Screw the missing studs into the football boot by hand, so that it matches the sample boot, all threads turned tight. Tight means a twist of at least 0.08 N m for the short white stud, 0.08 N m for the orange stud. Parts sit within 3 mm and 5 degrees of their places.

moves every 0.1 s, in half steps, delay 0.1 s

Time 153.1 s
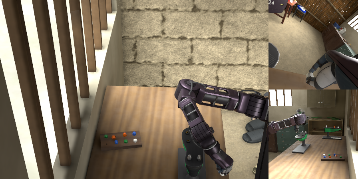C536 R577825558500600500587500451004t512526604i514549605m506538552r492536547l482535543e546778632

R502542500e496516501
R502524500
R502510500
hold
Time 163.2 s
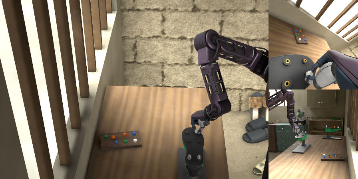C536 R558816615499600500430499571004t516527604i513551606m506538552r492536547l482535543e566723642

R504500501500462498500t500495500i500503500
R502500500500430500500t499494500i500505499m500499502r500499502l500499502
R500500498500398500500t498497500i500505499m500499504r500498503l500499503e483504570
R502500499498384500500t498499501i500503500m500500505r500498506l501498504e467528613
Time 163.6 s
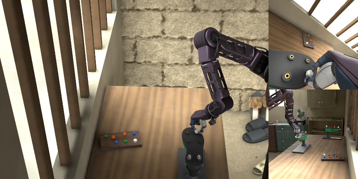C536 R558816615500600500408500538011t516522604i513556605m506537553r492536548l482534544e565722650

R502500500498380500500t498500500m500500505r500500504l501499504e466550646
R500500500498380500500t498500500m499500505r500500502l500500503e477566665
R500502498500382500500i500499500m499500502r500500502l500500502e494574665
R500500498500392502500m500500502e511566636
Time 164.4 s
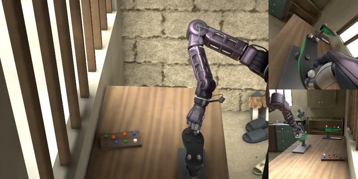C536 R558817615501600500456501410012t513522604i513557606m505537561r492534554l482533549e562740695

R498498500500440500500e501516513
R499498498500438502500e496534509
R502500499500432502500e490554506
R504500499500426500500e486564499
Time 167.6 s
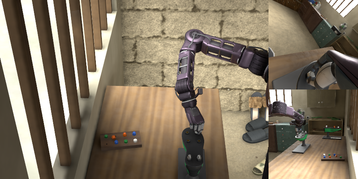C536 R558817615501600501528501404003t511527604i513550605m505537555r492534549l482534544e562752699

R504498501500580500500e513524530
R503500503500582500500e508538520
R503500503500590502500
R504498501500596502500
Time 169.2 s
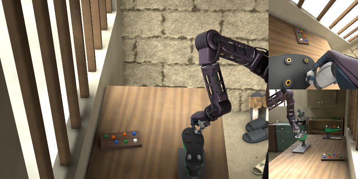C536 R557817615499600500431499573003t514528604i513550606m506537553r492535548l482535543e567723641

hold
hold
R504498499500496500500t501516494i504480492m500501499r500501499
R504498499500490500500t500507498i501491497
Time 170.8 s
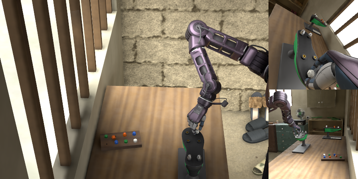C536 R558817615500600500442500418012t513522604i513557605m506536562r492534554l482533548e562740694

R499498498500430500500l501500501
R499498498500434500500l500500501
R499500498500438500500l500500502e498522510
R500500498500438502500e493542511
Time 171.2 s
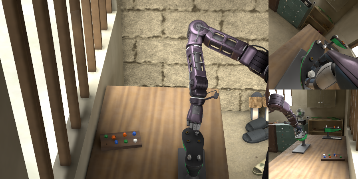C536 R558817615501600500483500401012t513522604i513557605m506536562r492534555l482533549e563742697

R502500499500434500500e490552508
R502500499500418500500e483558492
R504500499500402500500
R504500499498394500500
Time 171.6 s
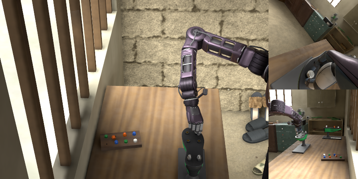C536 R557817615500600501541501409012t513522604i513557605m506536562r492534555l482533550e559754695

R503498497498390500500
R503498497500390500500e473498414
R502500499500398500500e479484413
R502498499500434500500
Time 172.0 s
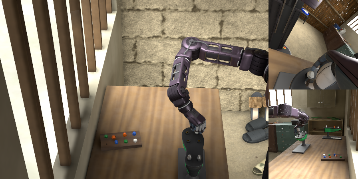C536 R558817615501600500594499466012t513522604i513557605m506536562r492534555l482533550e554755678

hold
R501500502501496502500
hold
R504500499500496500500t500503500i500496500
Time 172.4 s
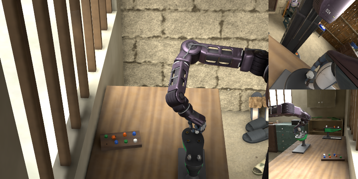C536 R557817615501600500599499485012t513522604i513557605m506536562r492534555l482533550e553754675

R505500497500474500500e499478471
R502500499500450500500t500503500i500496500e502448441
R502498499500450502500t500498500i500496500e505442435
R502496499501466502500i500496500e508456450
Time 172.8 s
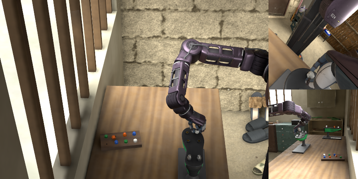C536 R558817615501600500600499509008t513524604i513553605m506536562r492534555l482533550e554746665

R501498502502484500500i501496500
R501498502500494500500i501495500
Rt501505499i501495498
R500500498500504500500t501513497i502488495m500500498r500500498l500500498
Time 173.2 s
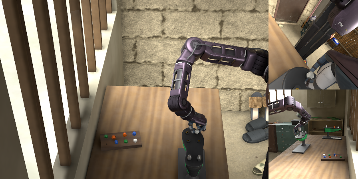C536 R558816615500600500598499520009t513522604i513550606m506536562r492534555l482533550e554744662

R500500498500524500500t502520494i503481491m500500497
R500500498500548500500t502519494i504480491r500500497l501500498
R502500500500580500500i502479491m500500497l501500498e500530580
R504500501500606500500t504518494m500500497r500500498e505556616
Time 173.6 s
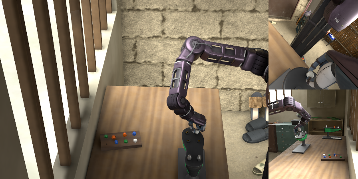C536 R558817615501600501600499496003t512527603i515549605m506536559r492534553l482533548e554746671

R502498500500618502500i504480491r500500498l500500498e517550619
R500500500500620500500t504519493m500500497r500500498l500500498
R500500500500610500500
R500500500500602500500m500500498r500500498l500500498
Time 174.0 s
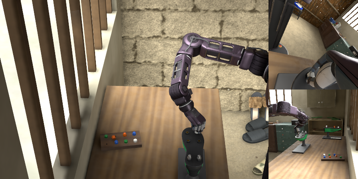C536 R558817615500600501563500423003t512527604i513550605m506536556r492534551l482533546e559752693

R500500500500594500500
R501500502498582500500t504517494m500501498r500501498l500501498e520492536
R504500501498574500500e515514534
R504500501500576500500e508536527
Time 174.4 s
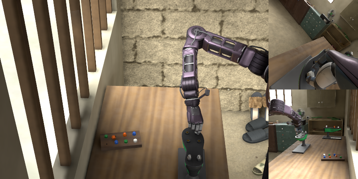C536 R558817615501600500504500400003t512527603i513550605m506537554r492534549l482534544e563751700

R503500503502584500500
R503500503500592500500r499501499l500501499
R504500501500602502500
R504500501500612502500
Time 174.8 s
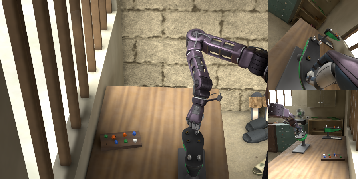C536 R557817615501600500444501417003t513528603i513551605m506537553r492535548l482535543e561756698

R504500499500612500500e462464392
R507500497500608500500e475396352
R506500499502610500500e502360326
R503498503504614501500e528376328
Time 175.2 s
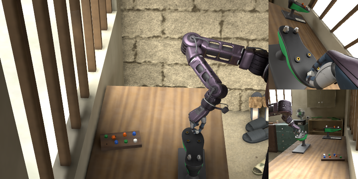C536 R557817615501600498402501482003t513528603i513551605m506537553r491535547l482535543e556739670

R503498503506618501500e545404344
R503498503504622501500e555430363
R506498501501602502500t501516494i504478490r500501499e550454401
R506498499501552502500
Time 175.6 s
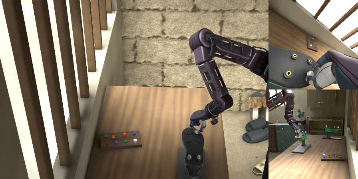C536 R557817615500600500422500562003t515528604i513550605m506537553r491535547l482535543e566723643

hold
R504498501500502500500
hold
hold
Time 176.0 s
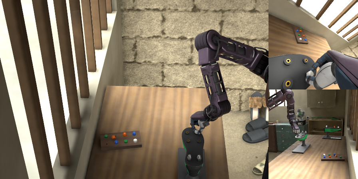C536 R557817615499600500431500573004t514527604i514550605m506537553r491536547l482535542e567723641

R504498499500494500500t500509497i501487495
R504498499500490500500t500501500i500499500
R504498499500478500500t500498500i500502500
R504498499502462500500t500496500i500504500
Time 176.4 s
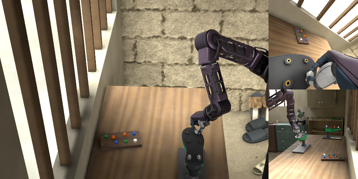C536 R557817615500600499428500569005t514526604i514551606m506537553r491536547l482535542e567722642

R504498501502432500500t500496500
R502500500500406500500i500502500e478506569
R502500500500392500500t500499500e463528604
R502500500498392500500e463544629
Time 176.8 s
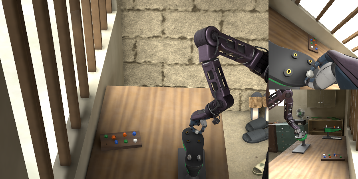C536 R558817615500600500405500530011t514523604i514555606m506537553r491536547l482535542e565722649

R502500499498392500500i500501500m500500501r500499501l500500501e475556648
R502498499500390500500t499500501m500499505l501498502e490566656
R502498499500390502500t499499501i499501500m500500505r500500504l500499503e506566647
R502500500498396500500i499501500m500500505r500499503l501498503
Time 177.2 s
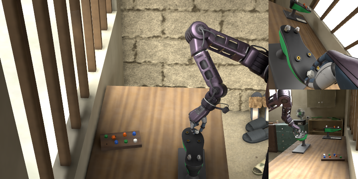C536 R558817615501600500417501444011t514522604i514556606m506537556r491535548l482534544e560736685

R502500499498408500500m499500504l500500502
R500498498498424500500m499500502r500500502l501499502
R499498498500432500500m500500502r500500502l501499502
R499500498500434500500m500500502e503514515
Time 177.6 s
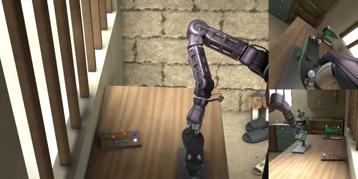C536 R558817615501600500467501406013t513521605i513557606m505537560r491535551l482533547e563742697

R499500498500436502500r500500502e498522510
R500500498498438501500t499500500l500500501e494536507
R502500499500436500500m500500501r500500502l500500501e490550506
R502500499500422500500l500500501
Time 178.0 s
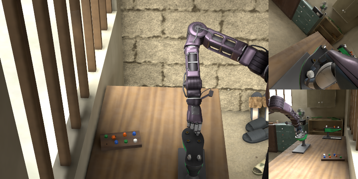C536 R557817615500600500512500401013t513521605i513557606m505537562r492534553l482532548e562749698

R502498499500408500500l500500501
R505498497500398500500r500500501
R505500497500390500500e470510425
R503500497500390500500l500501501
